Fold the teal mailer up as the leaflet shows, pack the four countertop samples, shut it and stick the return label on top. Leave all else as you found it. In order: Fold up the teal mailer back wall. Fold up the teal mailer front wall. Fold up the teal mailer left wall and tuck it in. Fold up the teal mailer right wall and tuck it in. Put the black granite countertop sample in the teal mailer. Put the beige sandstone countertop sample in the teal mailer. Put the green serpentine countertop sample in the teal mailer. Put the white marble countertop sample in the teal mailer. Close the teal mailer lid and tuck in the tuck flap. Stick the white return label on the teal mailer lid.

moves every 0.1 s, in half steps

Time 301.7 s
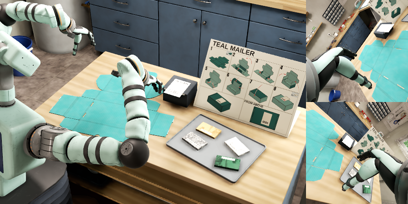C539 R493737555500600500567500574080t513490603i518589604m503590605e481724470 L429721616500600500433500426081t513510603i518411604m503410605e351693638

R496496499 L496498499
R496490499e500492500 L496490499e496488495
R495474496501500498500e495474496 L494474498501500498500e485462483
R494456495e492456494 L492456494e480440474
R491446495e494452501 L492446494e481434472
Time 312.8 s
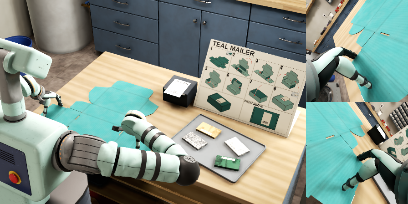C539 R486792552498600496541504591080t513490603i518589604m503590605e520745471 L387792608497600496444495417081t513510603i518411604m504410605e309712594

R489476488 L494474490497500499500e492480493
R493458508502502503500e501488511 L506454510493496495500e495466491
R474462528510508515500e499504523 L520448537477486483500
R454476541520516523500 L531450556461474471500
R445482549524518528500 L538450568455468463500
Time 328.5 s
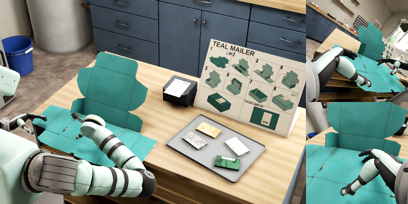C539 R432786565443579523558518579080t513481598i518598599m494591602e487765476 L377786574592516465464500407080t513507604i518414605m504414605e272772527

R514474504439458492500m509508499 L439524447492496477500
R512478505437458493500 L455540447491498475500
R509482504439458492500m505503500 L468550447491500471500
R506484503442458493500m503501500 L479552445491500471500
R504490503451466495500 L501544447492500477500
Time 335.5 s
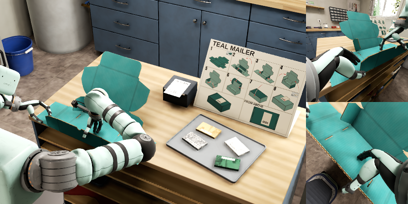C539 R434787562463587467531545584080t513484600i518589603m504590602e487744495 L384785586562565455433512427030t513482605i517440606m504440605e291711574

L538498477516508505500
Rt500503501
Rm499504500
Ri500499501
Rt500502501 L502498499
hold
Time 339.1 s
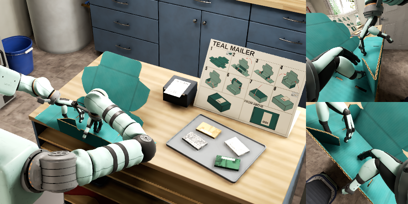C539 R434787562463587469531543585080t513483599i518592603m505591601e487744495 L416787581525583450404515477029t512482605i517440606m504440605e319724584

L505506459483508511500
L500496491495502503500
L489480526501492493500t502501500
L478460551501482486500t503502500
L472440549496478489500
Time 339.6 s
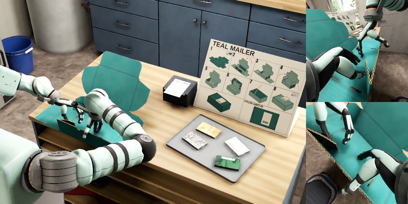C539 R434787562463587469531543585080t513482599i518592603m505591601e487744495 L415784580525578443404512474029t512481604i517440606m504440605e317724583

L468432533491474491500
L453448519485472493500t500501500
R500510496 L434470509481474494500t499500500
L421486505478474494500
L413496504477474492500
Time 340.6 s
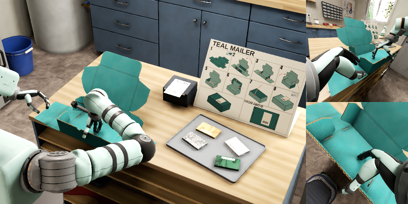C539 R434787562463587469531543585080t513483599i518592603m504591601e487744495 L384772586558556441426507433030t513482604i517440606m504440605e282720568

hold
hold
hold
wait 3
L505496502
L514492513507496496500
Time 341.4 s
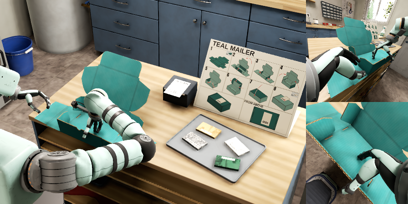C539 R434787562463587469531543585080t513483599i518592603m505591601e487744495 L385772587558556441426508433030t513482604i517440606m504440605e282720569

L526484536518486490500
L541476562527476487500
L550472587536468487500e525530516
L550472607541458491500e531534519
L540478619540450503500e538544520
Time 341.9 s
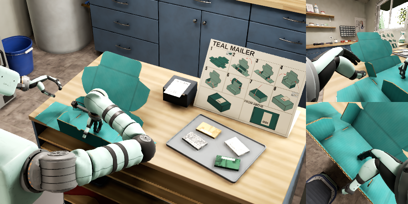C539 R434787562463587469531543585080t513483599i518592603m505591601e487744495 L397766610575562479448536422030t513482604i517440606m504440605e287726572

L524494619535446518500e539552517
L508516607523448533500e544556514
L494538581507458546500e547560511
L486556544492474557500e548558508
L483562507477494558500e547556506
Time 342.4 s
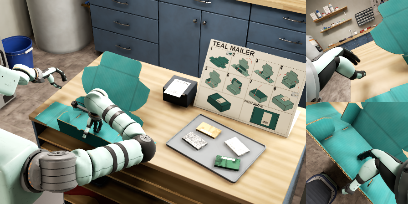C539 R434787562463587469531543585080t513483599i518592603m505591601e487744495 L396776632547588507463527411030t513482604i517440606m504440605e299740576

L488556477466510550500e545550503
L493540458464520538500e541540500
L499522453463526525500e536530499
L501510456469526515500e530524500
L501502465477520508500e522516499
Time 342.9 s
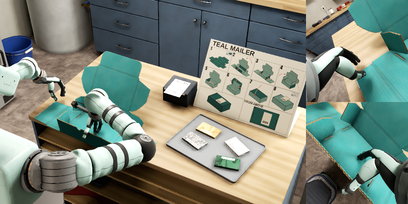C539 R434787562463587469531543585080t513483599i518592603m505591601e487744495 L393784621521594472443488419030t513482604i517440606m504440605e308750575

L502498478487512505500e513510500
L501496490
hold
L500496500500500500500
hold
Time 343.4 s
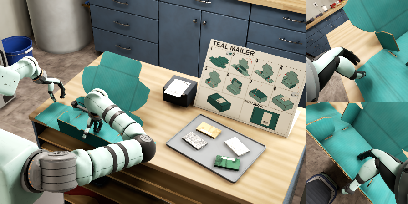C539 R434787562463587469531544585080t513483599i518592603m505591601e487744495 L393784619518593468440484421030t513482604i517440606m504440605e309751575

L502500499t500502500i500498500m500498500
L501514497t500507500i500492500m500492500
L498528496t500513500i500487500m500487500
L496532493
L495530491499500498500
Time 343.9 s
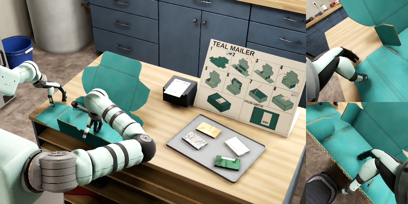C539 R434787562463587469531544585080t513483599i518592603m505591601e487744495 L393790618518593468440484421053t512493604i517427606m504428605e309754574

L492518486
L488506479
L486504474
L487502475
L492480486m499504501
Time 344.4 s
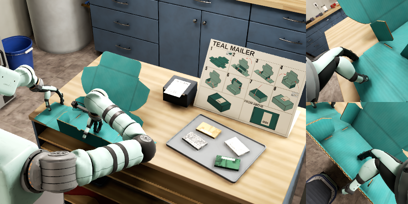C539 R434787562463587469531544585080t513483599i518592603m505591601e487744495 L390791613519593468440486421059t513495604i517426606m504421605e304755572

L500456496m499507501
L503458501m499507500
Lm499507500
Lm500501500
Lm501499500
hold
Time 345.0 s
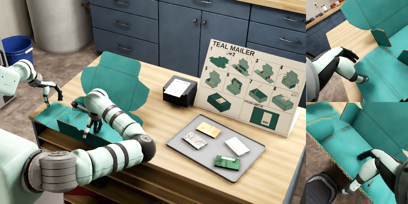C539 R434787562463587468531544585080t512483599i518592603m505590602e487744495 L390785613519593467440484421056t513495604i517426606m503428606e303751573

hold
L508514511500498500500m500499500
L514532522
L509532513500498500500
L501524497
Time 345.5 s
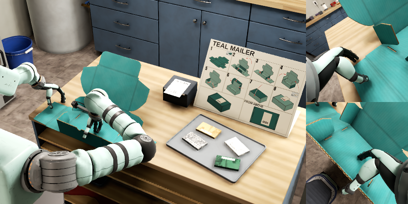C539 R434787562463587468531544585080t512483599i518592603m505590602e487744495 L391791616519593467441484421056t513495604i517426606m504427606e306754573

L494512485
L488506477
L486504474
L487504475
L490506482m499506500
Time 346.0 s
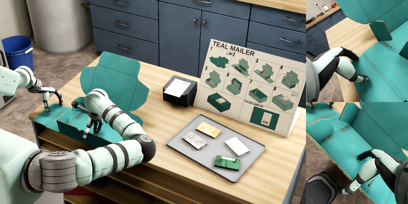C539 R434787562463587468531544585080t512483599i518592603m505590602e487744495 L389791612520593469441486420060t513495604i517426606m504420605e302755571

L497506490m499509500
Lm499511500
Lm499512500
Lm500513501
Lm500513501
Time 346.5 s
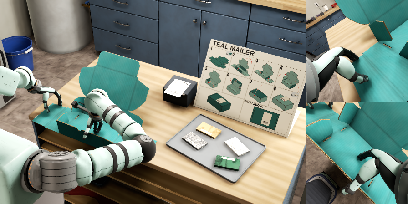C539 R434787562463587468530544585080t511482599i518592603m505589602e487744495 L388791611520593469441486420058t513495604i517426606m503423605e301755571

L499504494t500504500i500496500m500508501
L495504487t500509500i500490500m500501501
L492498481t500511500i500489500m500496502
L493478483m501496502
L492460481495498496500m501498501
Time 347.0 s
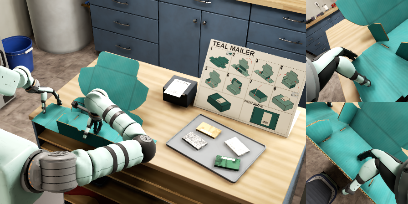C539 R434787562463587468531544585080t511482599i518592603m505589602e487744495 L387788608520593468441485420079t512507604i518414605m503415607e299754571

L476468456490492474500e444508464
L457490421483484452500e403536419
L445502403481480440500m500501499e391550384
L443508396479480436500m500499499e400558359
L445510396478480435500m500498499
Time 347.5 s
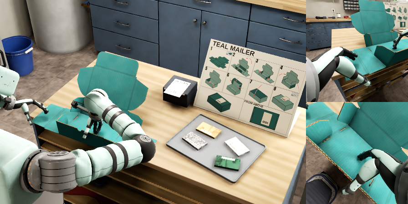C539 R434787561463587468531544585080t511482599i518592603m505589602e487744495 L377785589560571462449497414079t512507604i518415605m503416606e276762547

L448512401478478435500
L451522424472478440500e476554340
L457536451462480448500e512558364
L466550484450486454500e536556407
L476554506448490463500e541544455
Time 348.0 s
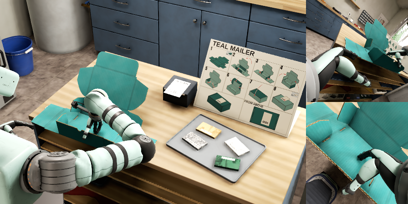C539 R434787561463587468531544585080t511482599i518592603m505589602e487744495 L365793572592513463465487407080t512507604i518415605m503414605e272777510

L487536509467496477500
L496512505487498493500
L501500502497500499500
L502498499
hold
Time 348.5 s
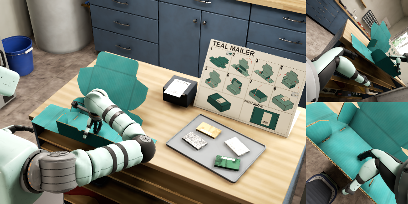C539 R434787562463587468531544585080t511482599i518592603m505589602e487744495 L364796573593502464465479409080t512507604i518415605m503414605e275780507

L504498503
L514500526501498502500
L526500547501496502500
L525484541507498501500
L519460526515502499500
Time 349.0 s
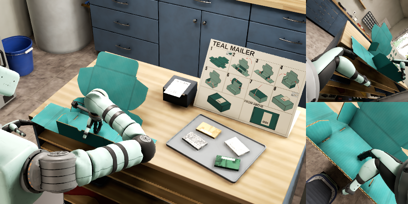C539 R434787562463587468531544584080t511482599i518592603m505588602e487744495 L368794581593504465466483408080t512507604i517415605m503414605e278782514

L516446516520508498500
L520440512520512498500
L533446518517514498500
L547456527512514498500
L554460532509516500500i501499499
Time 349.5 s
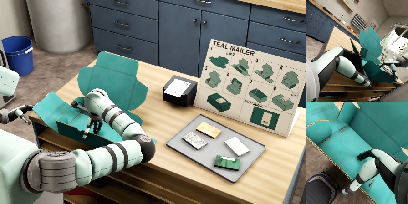C539 R434787562463587468531544584080t511482599i518592603m505589602e487744495 L375782586589508456456497410079t512507604i517415606m503414605e281781527

L557464533506516503500
L561474533504512507500i502498499
L563482532500510509500
L565488531498508513500i502495498
L565494531498506513500i501495497
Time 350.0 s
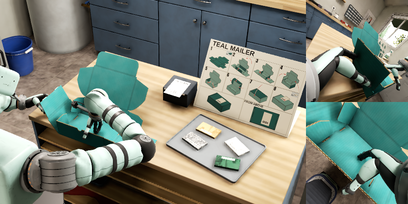C539 R434787562463587468531544584080t511482599i518592603m505589602e487744495 L393776595582515445445494417078t512507604i518417606m503414605e291776547

L562506530498504513500i501494497
L561516528497502515500i500494497
L559522529494500515500i500493496
L556524531492498514500i500493496
L549524530481504515500i500496497
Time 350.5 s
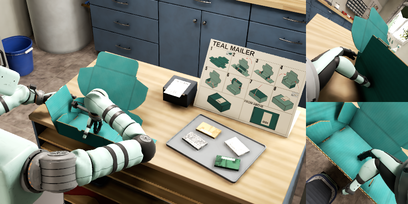C539 R434787562463587468531544585080t511482599i518592603m505589602e487744495 L409782604578521442445482419081t512509604i518411603m503414605e305772560

L541520525474514514500i500501501
L531508510483526507500t501498501i499504503
L520496491499532494500t502497501
L502488474516522487500
L490484465526506488500i500503501
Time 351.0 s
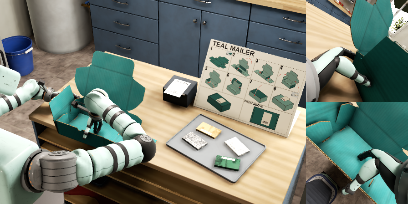C539 R434787562463587468530544584080t512482599i518592603m505588602e487744495 L413783603565519426429480432080t512506604i517412605m503414605e319769566

L488486461519490494500t501494502i500506502m500502500
L491488464510482497500
L495492475505486497500i500506501m500503500
hold
L502496495t500498500m500503500
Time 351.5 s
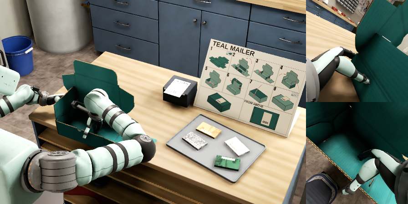C539 R434787562463587468530544584080t511482599i518592603m505588602e487744495 L411782598571523434435487425073t512502606i517417606m503416605e310773561

Lt501499500
L503496496496500502500t501501500i501501500m500502500
L503490496488498511500t501502500
L504482498477496520500t501502500i501500500m500501500
L506478499472494524500
